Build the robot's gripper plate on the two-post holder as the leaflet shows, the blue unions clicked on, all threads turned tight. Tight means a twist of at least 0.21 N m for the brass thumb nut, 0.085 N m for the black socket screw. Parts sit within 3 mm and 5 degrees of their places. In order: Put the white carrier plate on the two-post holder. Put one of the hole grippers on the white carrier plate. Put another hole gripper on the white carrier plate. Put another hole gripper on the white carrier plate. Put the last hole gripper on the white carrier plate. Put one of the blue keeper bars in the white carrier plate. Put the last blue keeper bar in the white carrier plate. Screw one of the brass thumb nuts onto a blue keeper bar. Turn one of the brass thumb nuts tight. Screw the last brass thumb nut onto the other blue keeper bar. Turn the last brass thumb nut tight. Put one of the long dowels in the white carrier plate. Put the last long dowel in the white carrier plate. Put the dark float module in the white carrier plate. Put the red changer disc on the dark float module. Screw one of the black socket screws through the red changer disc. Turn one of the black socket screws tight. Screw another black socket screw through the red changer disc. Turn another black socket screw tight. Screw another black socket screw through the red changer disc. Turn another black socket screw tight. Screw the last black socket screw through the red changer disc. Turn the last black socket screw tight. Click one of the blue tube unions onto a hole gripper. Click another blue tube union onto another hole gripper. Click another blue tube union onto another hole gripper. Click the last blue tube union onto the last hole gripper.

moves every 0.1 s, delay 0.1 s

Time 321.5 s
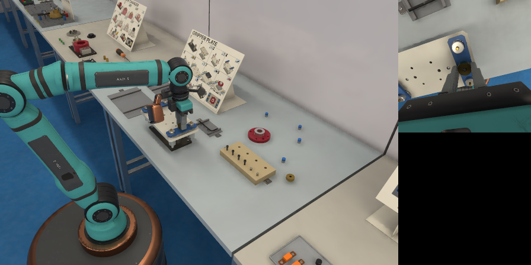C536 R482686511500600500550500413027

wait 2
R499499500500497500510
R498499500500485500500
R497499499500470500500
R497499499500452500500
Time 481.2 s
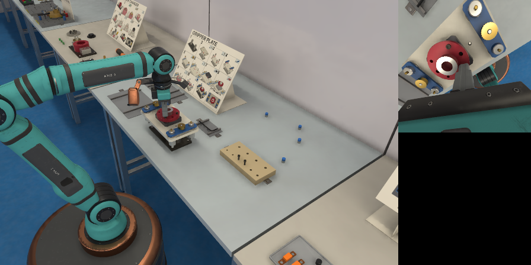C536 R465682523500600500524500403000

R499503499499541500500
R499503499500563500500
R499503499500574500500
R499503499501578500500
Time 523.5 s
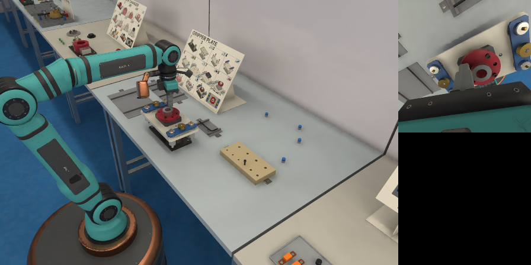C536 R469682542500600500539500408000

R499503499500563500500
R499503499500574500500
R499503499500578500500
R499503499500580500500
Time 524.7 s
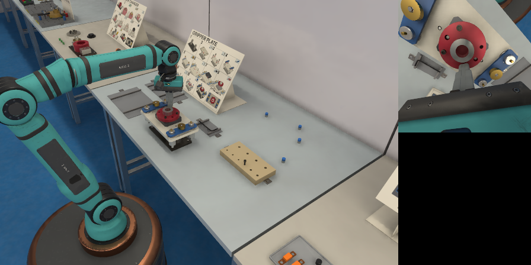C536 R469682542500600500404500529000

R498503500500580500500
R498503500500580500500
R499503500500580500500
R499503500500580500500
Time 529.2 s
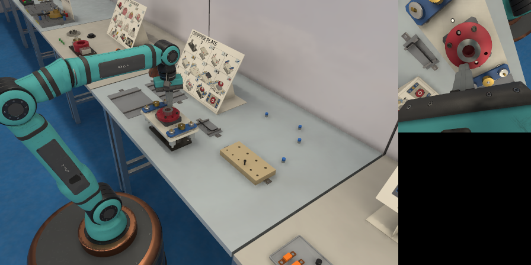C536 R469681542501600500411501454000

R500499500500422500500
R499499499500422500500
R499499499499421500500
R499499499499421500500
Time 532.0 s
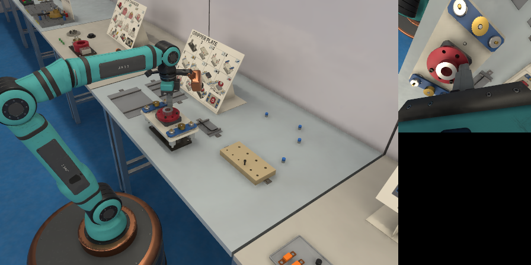C536 R469682542500600500528500596000

R499504500500580500500
R499504500500580500500
R499504500500580500500
R499504500500580500500
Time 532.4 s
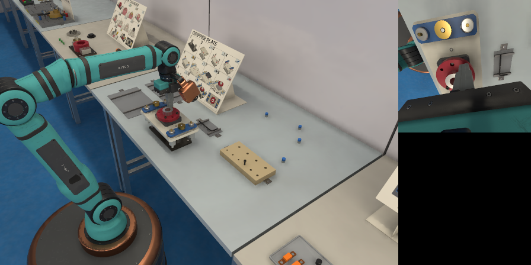C536 R469682542501600501590499544000

R499504500500580501500
R499504500500580501500
R499504500500576501500
R499504500500557501500
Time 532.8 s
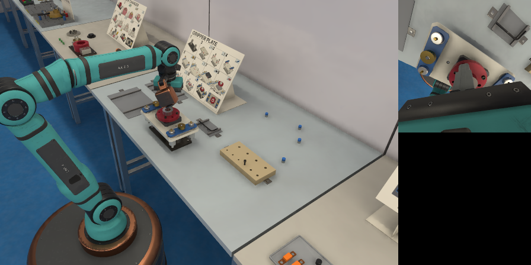C536 R469682542501600501596499473000

hold
R499504500500516501500
hold
hold
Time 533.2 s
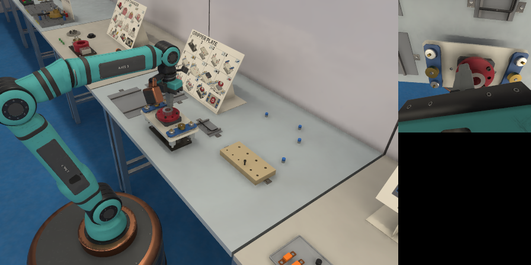C536 R469682542500600500579500438000

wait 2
R499500500
R499496500500497500500
R499496500500477500500
R499496500500455500500
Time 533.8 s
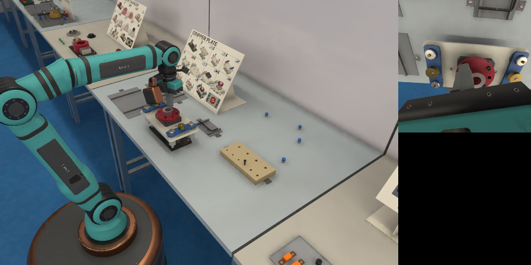C536 R469682542500600500581500441000

R499497499500436500500
R499498499500427500500
R499498499500423500500
R499499499500421499500
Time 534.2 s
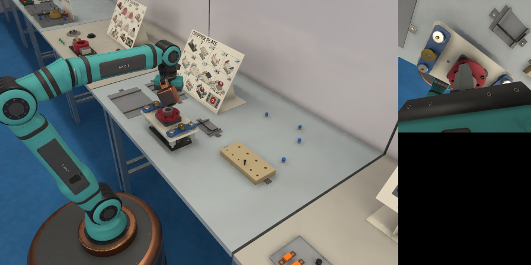C536 R469682542499600500600501508000

R499499500500421499500
R498499500500421499500
R499499500500421500500
R499499499500421500500
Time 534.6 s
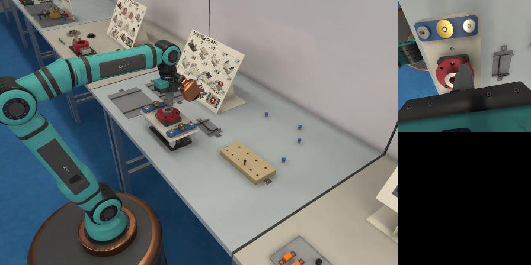C536 R469682542500600500561500579000

R499499499500421500500
R499499499501421500500
R499499499501421500500
R499499500501421500500
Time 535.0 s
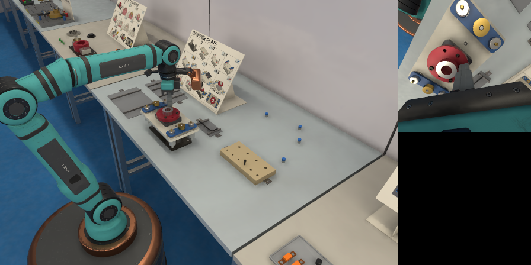C536 R469682542500600500482500598000

R499499500500421500500
R499499500500422500500
R499499499500422500500
R499499499500421500500
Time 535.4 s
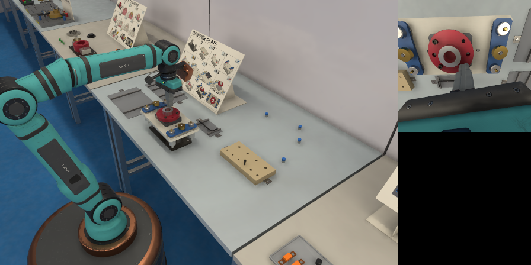C536 R469682542500600499416500554000

R499499499500421500500
R499499500500421500500
R500499500500421501500
R500499500500421501500
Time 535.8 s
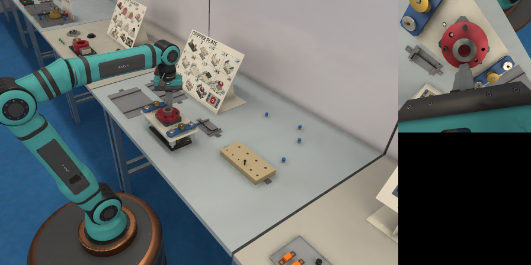C536 R469682542501600500404501473000

R500499499500421501500
R499499499500421500500
R499499499500422500500
R499499500500422500500
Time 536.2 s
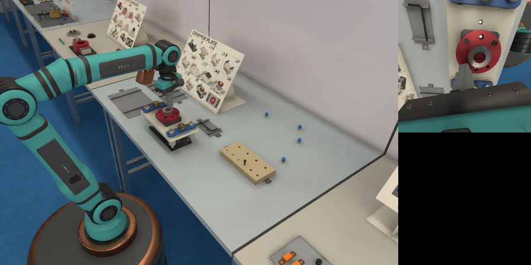C536 R469682542500600500455500411000

R499499500500421500500
R499500500500425500500
R499502499499444500500
R499506499499467500500
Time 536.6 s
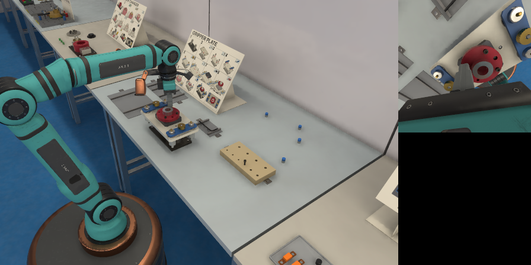C536 R469682542500600501531501405000

R499507500
R499508500500499500500
R499508500500522500500
R499508500500546500500
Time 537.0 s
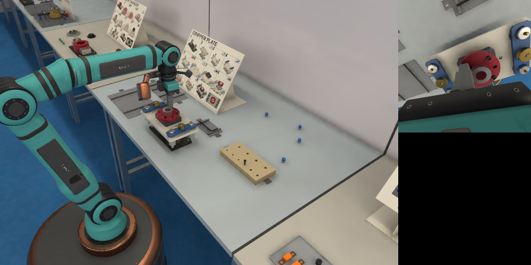C536 R469682542500600500539500408000

R499508500500565500500
R499508500500575500500
R499508500500578500500
R499507500500580500500
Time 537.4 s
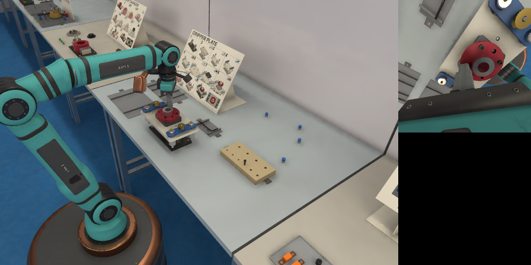C536 R469682542501600500470500405000

R499507500501580500500
R499507500501580500500
R499507500501580500500
R499507500501580501500
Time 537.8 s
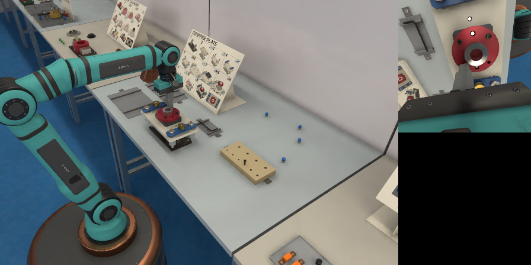C536 R469682542501600500409500458000

R499507500501580500500
R499507500500580500500
R499507500500580500500
R499507500500580500500
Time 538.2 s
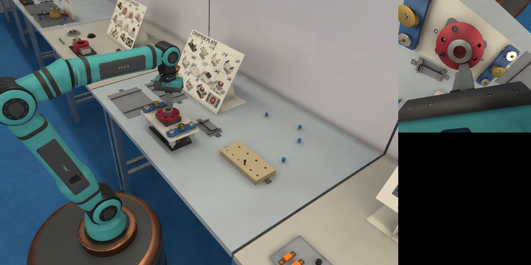C536 R469682542500600500408500539000

R499507500500580500500
R499507500500580500500
R499507500500580500500
R499507500500580500500
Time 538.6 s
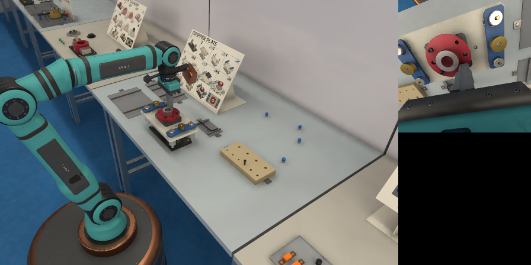C536 R469683542500600500467500594000

R499507500500580500500
R499507500500580500500
R499507500500580500500
R499507500499580500500
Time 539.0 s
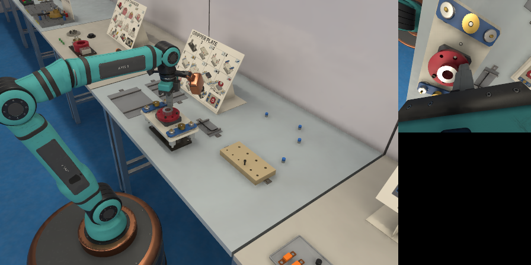C536 R469683542500600501547499588000

R498507500500581501500
R498507501500581501500
R498507501500581501500
R499507502500580501500
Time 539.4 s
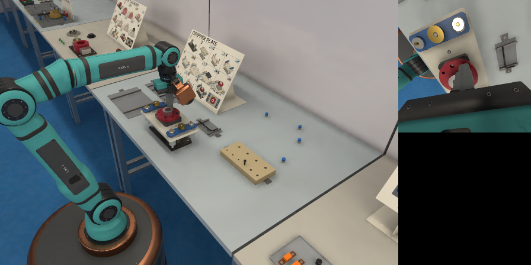C536 R469683541501600500597499524000

R499507502500580501500
R499507502500576500500
R499507502500557500500
R500507502500535500500
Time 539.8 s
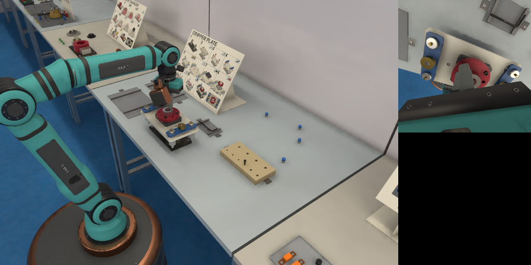C536 R469683541501600499586499449000

hold
hold
hold
hold
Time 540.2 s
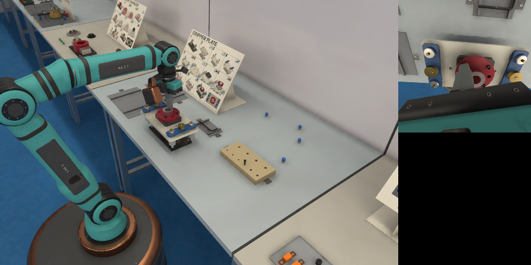C536 R469683541500600499578499438000

R500496502
R501485502501500500500
R506469498501494500500
R512456489501488500500
R525458476500481500500
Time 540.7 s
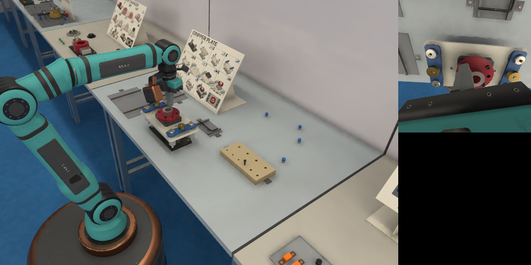C536 R470678541500600500580500440000

R538468465500477500524
R549483456500475500500
R555496451500473500500
R558506448500473499500
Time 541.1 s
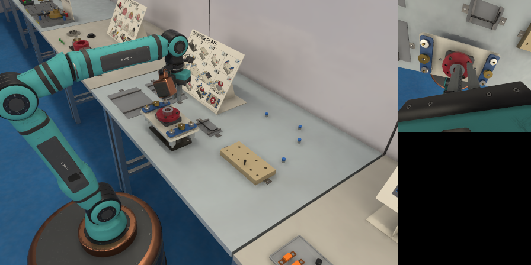C536 R481669531499600501592501460024

R558513447499473499500
R558518447499473499500
R557522448499473499500
R557524448499473499500
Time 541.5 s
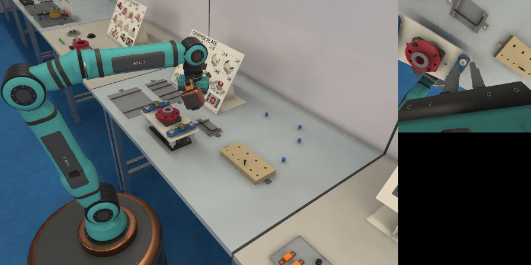C536 R499673516499600501599501488024

R557525449499473499500
R557526449499473499500
R557527449499473499500
R556529449499472499500
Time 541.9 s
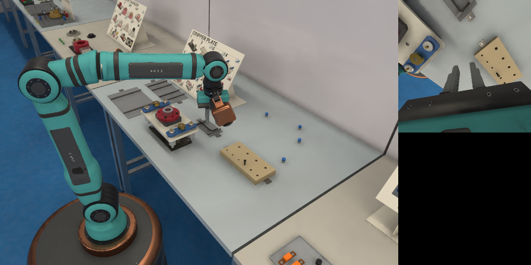C536 R516680501499600501599501517024

R555529450499472499500
R553530452499473499500
R549530456500475499500
R539529465500480499500
